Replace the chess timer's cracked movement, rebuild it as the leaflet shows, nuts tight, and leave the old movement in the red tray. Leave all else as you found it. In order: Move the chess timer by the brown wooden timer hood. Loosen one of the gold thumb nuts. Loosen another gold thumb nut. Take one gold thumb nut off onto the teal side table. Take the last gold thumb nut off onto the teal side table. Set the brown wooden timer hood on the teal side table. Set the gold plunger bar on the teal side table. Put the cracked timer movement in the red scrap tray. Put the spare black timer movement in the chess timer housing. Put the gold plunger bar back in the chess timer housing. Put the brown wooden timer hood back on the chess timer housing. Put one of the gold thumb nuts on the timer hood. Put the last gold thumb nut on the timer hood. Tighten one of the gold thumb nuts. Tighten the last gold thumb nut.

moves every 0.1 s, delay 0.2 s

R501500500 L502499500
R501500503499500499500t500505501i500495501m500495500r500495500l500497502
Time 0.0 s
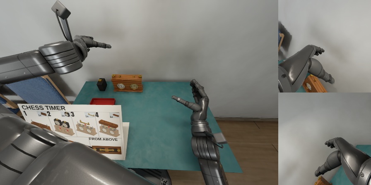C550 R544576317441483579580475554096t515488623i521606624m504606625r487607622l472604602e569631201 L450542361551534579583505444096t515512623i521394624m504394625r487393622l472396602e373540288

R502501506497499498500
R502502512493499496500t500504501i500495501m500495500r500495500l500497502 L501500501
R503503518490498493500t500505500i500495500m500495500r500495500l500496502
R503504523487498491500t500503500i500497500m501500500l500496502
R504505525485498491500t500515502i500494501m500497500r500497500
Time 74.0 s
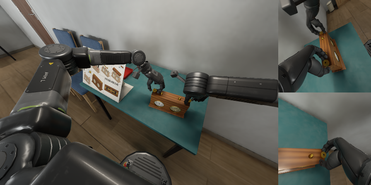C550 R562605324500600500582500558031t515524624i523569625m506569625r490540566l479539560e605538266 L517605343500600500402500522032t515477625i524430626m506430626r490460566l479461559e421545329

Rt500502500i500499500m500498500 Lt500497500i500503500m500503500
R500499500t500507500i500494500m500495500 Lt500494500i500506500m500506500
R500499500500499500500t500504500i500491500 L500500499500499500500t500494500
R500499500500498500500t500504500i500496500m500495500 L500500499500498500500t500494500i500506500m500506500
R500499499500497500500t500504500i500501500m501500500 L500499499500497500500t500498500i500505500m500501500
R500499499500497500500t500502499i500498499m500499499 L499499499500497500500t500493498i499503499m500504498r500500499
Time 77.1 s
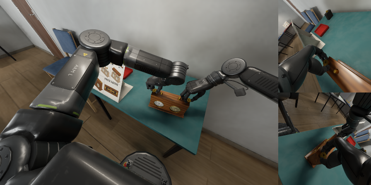C550 R562605324499600500400499505017t515530624i524562625m506563624r490542556l478542551e615555255 L517605343500600500564500423018t516469624i523437625m507437625r490458556l478459551e458536331

R498499499500501499500t501500500i500501500m500500499r500499500 L498499499500502500500t500501500i499500500m501500500r500501500
R498499499500503499500t500499500m500501500r500499500 L498499499500503500500i499499500m500499500r500501500
R498499499500505500500t500499500i500502500m500502500 L498499499500505500500t500501500i499498500m500498500
R499499499500512500500t500499500i500502500m500502500 L499499499500513500500t499502500i500498500m500498500
R499499499500522500500t500498500i500504500m500503500 L499499500500522500500t499503500i500497500m500497500e484494501
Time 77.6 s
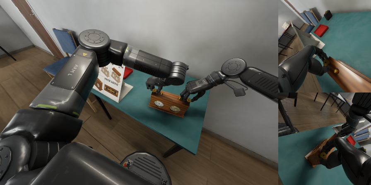C550 R562605324500600499400500508021t515528624i524563625m506564625r490542556l478542551e615555255 L517605343500600500561500421021t517471624i523435625m507436625r490458556l478459551e458536331

R499499499500534500500t500497499m500503500 L499499500500533500500t499504500i500496500m500496500r500502502l500501503
R499498499501542500500 L499498499500542500500r500501506e465493501
R499498499501542500500t500499500i500502500r500499502l500499502e511480479 L499498499500543499500l501502504
R499498499500539500500i500502500m500501500r500499503l500499503 L499499499500539499500r500500503l501501504
R499499500500537500500t500499500r500499507l501498506 L499499500500537499500r500500502l500501504e465500498
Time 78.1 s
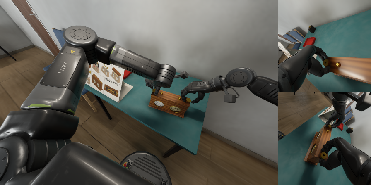C550 R562605324500600500418500558028t515525623i524567625m506568625r490542556l478542551e621552246 L517605343499600500511500401030t516476624i523430625m507431625r490460560l478460554e447534332

R499500500500537500500t500499500m501501500r500499506l500499504e501497497 L499499500500537500500r500500502l500500504
R499499499500537500500l500500503e500515501 L499498500500536499500l500500502
R500499499500540500500r500500502l500500502e498521506 L499499499500539499500r500500502
R500499500500544500500r500500502 L499499499500543500500r500500502
R499498500501544500500 L499499500500543500500
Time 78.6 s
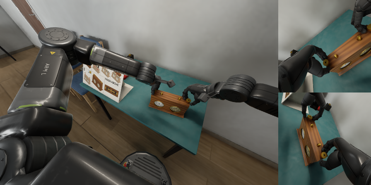C550 R562606324500600499473500596030t515524624i524569625m506569625r490540564l478540557e623549243 L517606344500600500446500416031t515476624i523430625m507431625r490459564l479461559e430534330

R499499500501538499500l501500501 L499499500499537499500
R499499500500533499500r500500501 L500498500499533499500
R500499499499531500500l500499501e484499525 L501498500500531499500e498499499
R500499499499529500500l500499501e484493524 L500499500500528499500
R500499499500523499500 L500498500500523499500
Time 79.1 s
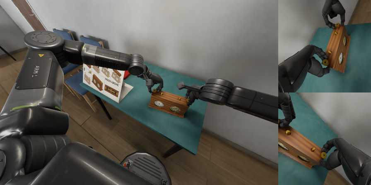C550 R562606324499600501541499591031t515524624i524569625m507569625r490540566l479540559e617554253 L517606343499600500405499470031t515476624i523430625m507431625r490459566l479461559e420535328

R500498499500513499500 L500499499500513499500
hold
hold
hold
hold
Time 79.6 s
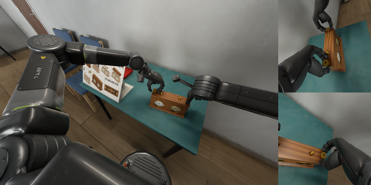C550 R562605324500600501564499577031t515524624i524569625m507569625r490540566l479539560e612551260 L517605343501600500400501496031t515476624i523430625m507431625r490459566l479461559e419537328

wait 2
Ri500499500 L499499499t500499500i500501500m499501500
R500500499500499500500t500505500i500495500m500494500 L499499499500499501500t500495500i500506500m499505500
R500500500500498500500t500510500m500491500 L499499499500498501500i500505500
R500499499500497500500i499495500m500496500 L500498498501498500500t499495500i500505500m500505500
R500499499500497500500t500503500i499495500m500502500 L500498498501497500500t499496500i501500500m500501500
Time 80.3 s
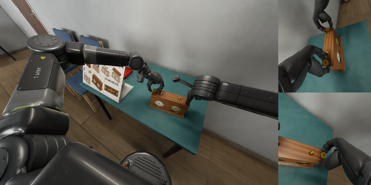C550 R562605324500600501563500577028t515525624i524568625m507568625r490540566l479539560e612551260 L517605344500600500400500495028t516475624i523432625m506432625r490459566l479461559e419537328

R500499499500495500500i499499500m500497499 L500499499500495500500t500496500
R500499499500488500500t501510497i499496499m499492498r500500498l500501498e508496490 L500499499500487500500t500497499i500503499m500504498
R500499499500479500500r500500497l501500497 L500499499500479500500t501490497i499507498m500508497r500500498l500500498
R500499499500473500500t501512496i500494498l501500497 L500499498500474500500t502482494i498511497m500511496r500500497
R500499499500470500500t500513496m500493497r500500497l501501497 L500499498500470500500t502484494i498509497l501499497e506493500
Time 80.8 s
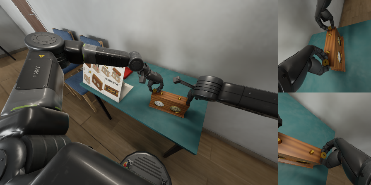C550 R562605324500600500555500584019t515530624i523564626m506564625r490540566l479539559e614551258 L517606343500600500401500484020t515469625i524435625m506434626r490459566l479461559e419535327

R500499499500468501500t500515495i499493498m500493497r500500497l501500498 L500499499500468500500t502485495i499508498r500500497
R500499499500464501500t500517495i499493498m500492497r500500497l500500498e513498476 L500499499500463500500t503484495i499509498r500500497l501499498
R499499499500459501500t500518494i499492497m500491496r500500497l500500498 L500498499500458500500t503482494i498509497m499511496l500500498
R500499499501457500500l500500498e507492485 L500499499500457500500t502483494m499510496r500500497l500500498
R500499499501460500500t500519493r500501497l500501498 L500499499500460500500t502481494i498510497m500510496l500500498
